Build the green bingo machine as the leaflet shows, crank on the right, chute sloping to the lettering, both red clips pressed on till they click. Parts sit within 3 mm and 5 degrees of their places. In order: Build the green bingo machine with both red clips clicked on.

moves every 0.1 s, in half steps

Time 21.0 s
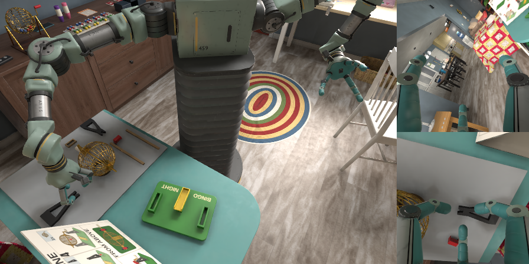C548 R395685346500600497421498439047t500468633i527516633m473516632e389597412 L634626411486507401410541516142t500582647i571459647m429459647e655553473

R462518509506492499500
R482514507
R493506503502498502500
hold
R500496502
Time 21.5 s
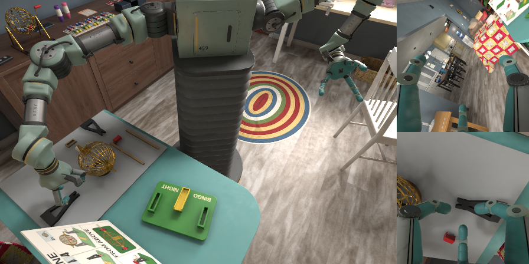C548 R390688347500600500423501436047t500468633i527516633m473516632e390599411 L634626411486507401410541516142t500582647i571459647m429459647e655553473

hold
R500498502
R500506502
R500516502
R502532502
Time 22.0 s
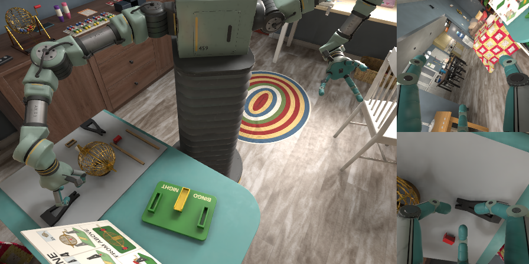C548 R390689347500600501423500436047t500468633i527516633m473516632e390600411 L634626411486507401410541516142t500582647i571459647m429459647e655553473

R502542500
R502548502
R500544502
R500534502
R502524502
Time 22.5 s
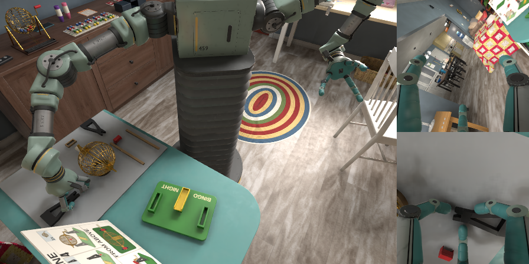C548 R390698347500600501423501436047t500468633i527516633m473516632e393605409 L634626411486507401410541516142t500582647i571459647m429459647e655553473

hold
hold
hold
Rt500504500i497498500m503498500
Rt500511500i490494500m510494500
Rt500511500i490494500m510494500
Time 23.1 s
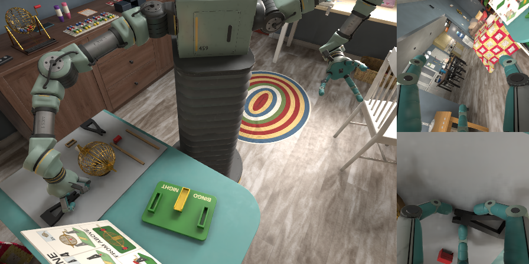C548 R390700347500600500423500436040t500472633i524514632m476514633e393606408 L634626411486507401410541516142t500582647i571459647m429459647e655553473

Rt500505500i494496500m504497500
Rt500498499i500500499
Rt500501498i495498497m505498497
Rt500505496i491495494m510495494
Rt500508496i488493492m512494492
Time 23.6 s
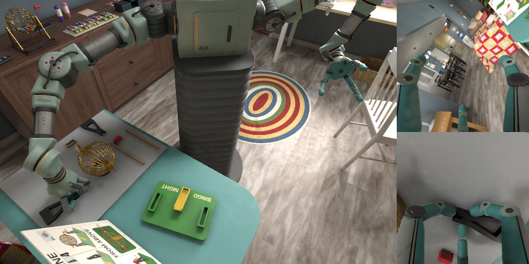C548 R390700347500600501423500436029t500477632i520511632m480511632e393606408 L634626411486507401410541516142t500582647i571459647m429459647e655553473

hold
R500490502
R500482502i488496493
R500470502
R500462502
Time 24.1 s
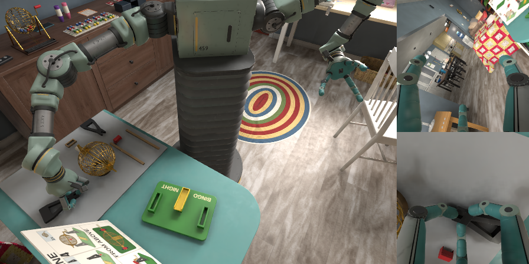C548 R390698347500600501423500436024t500482629i520508631m481508631e393605409 L634626411486507401410541516142t500582647i571459647m429459647e655553473

R500458502
R502458502
R500468502
R500476502
R500486502
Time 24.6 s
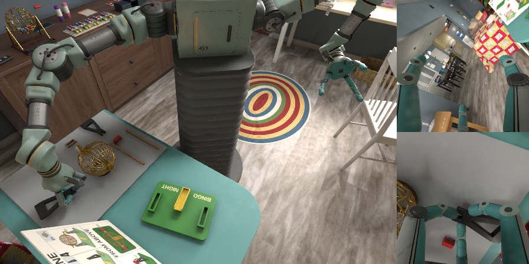C548 R390691347500600501423500436024t500482629i520508631m481508631e391601411 L634626411486507401410541516142t500582647i571459647m429459647e655553473

hold
hold
hold
R508482501498502498500
R520468500497504493500
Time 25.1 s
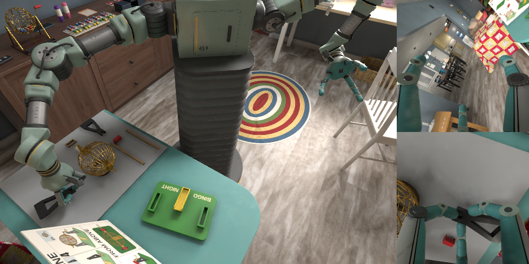C548 R391689347501600500423501436024t500482629i520508631m481508631e390600411 L634626411486507401410541516142t500582647i571459647m429459647e655553473

R545450496492510486500
R570440495490514478500
R598432490487522469500
R618428488487526463500e487478516
R631430486485530459500
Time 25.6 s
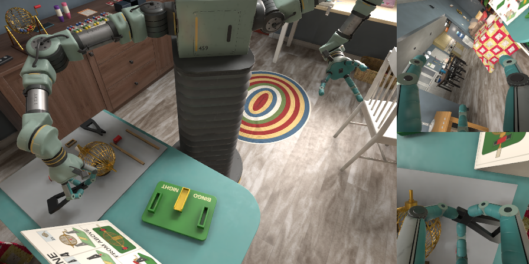C548 R409676344519598490416511447023t500482629i519508630m481508631e387596415 L634626411486507401410541516142t500582647i571459647m429459647e655553473

R637432487488530455500
R639436487488530453500
R639438485491528451500
R641442484493528450500
R641448484496528446500
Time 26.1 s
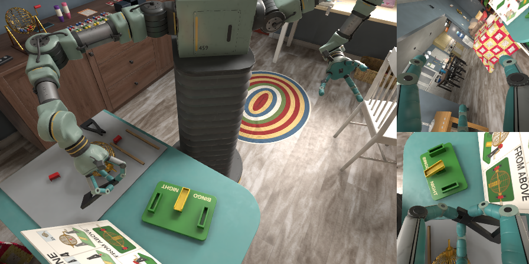C548 R440663339547585476414537464023t500482629i519508630m481508631e386596417 L634626411486507401410541516142t500582647i571459647m429459647e655553473

R644454482499526443500
R644458480502526437500
R645466476506524434500
R645474474511524429500
R646488472516520426500
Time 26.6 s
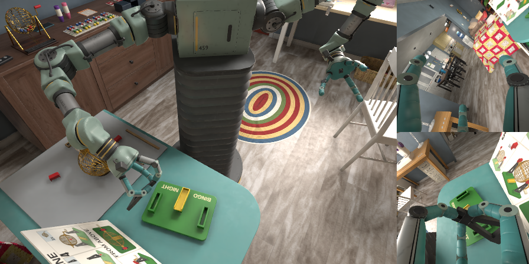C548 R472654333576556467436575481023t500482629i519508630m481508631e390605412 L634626411486507401410541516142t500582647i571459647m429459647e655553473

R644500470521516421500
R638514467525512421500
R628524467525508423500
R609532474523506433500e609634482
R587538480519502444500
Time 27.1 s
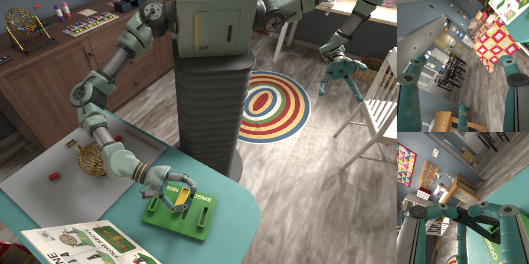C548 R501657326593515467485599500023t500482629i519508630m481508631e408632405 L634626411486507401410541516142t500582647i571459647m429459647e655553473

R557536488513502464500
R533532496506500479500
R512520500
hold
hold
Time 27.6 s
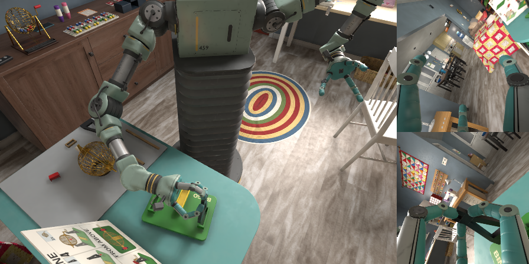C548 R507662324594503467498600504023t500482629i519508630m481508631e420643405 L634626411486507401410541516142t500582647i571459647m429459647e655553473

hold
R498498502500500500500
R500500502500496498500
R500502500501492496500
R502502500501488496500
R500502500501488494500
